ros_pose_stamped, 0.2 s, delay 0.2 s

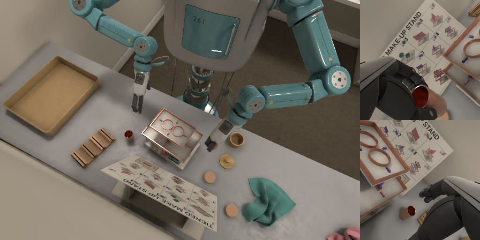R 371 -180 215, -1 0 -100, 100 0 -1, 96, tips 15 -12 123, 24 106 124, 6 106 126. L 469 147 246, 0 1 -100, -92 39 0, 32, tips 16 -20 124, 25 -68 126, 7 -68 125. Base. Camera 798 73 1009, -43 -9 -90, -31 95 6
right_pose: {position: {x: 0.3710, y: -0.1802, z: 0.2148}, orientation: {x: -0.709, y: -0.705, z: 0.003, w: 0.002}}
right_gripper: {position: 0.0960}
right_thumb: {thumb_x: 0.0146, thumb_y: -0.0124, thumb_z: 0.1229}
right_index: {index_x: 0.0242, index_y: 0.1062, index_z: 0.1241}
right_middle: {middle_x: 0.0064, middle_y: 0.1061, middle_z: 0.1255}
left_pose: {position: {x: 0.4693, y: 0.1471, z: 0.2459}, orientation: {x: -0.550, y: 0.835, z: 0.002, w: 0.002}}
left_gripper: {position: 0.0324}
left_thumb: {thumb_x: 0.0163, thumb_y: -0.0204, thumb_z: 0.1245}
left_index: {index_x: 0.0247, index_y: -0.0678, index_z: 0.1258}
left_middle: {middle_x: 0.0068, middle_y: -0.0680, middle_z: 0.1249}
base: {forward: 0.0000, left: 0.0000, turn_left: 0.000}

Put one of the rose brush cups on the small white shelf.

right_pose: {position: {x: 0.3708, y: -0.1800, z: 0.2152}, orientation: {x: -0.709, y: -0.705, z: 0.002, w: 0.002}}
right_thumb: {thumb_x: 0.0147, thumb_y: -0.0134, thumb_z: 0.1226}
right_index: {index_x: 0.0242, index_y: 0.1062, index_z: 0.1243}
right_middle: {middle_x: 0.0063, middle_y: 0.1059, middle_z: 0.1255}
left_pose: {position: {x: 0.4578, y: 0.0590, z: 0.2903}, orientation: {x: -0.437, y: 0.900, z: 0.000, w: 0.000}}
left_gripper: {position: 0.0179}
left_thumb: {thumb_x: 0.0178, thumb_y: -0.0356, thumb_z: 0.1214}
left_index: {index_x: 0.0233, index_y: -0.0591, index_z: 0.1238}
left_middle: {middle_x: 0.0065, middle_y: -0.0617, middle_z: 0.1229}
base: {forward: 0.0000, left: -0.0001, turn_left: 0.000}
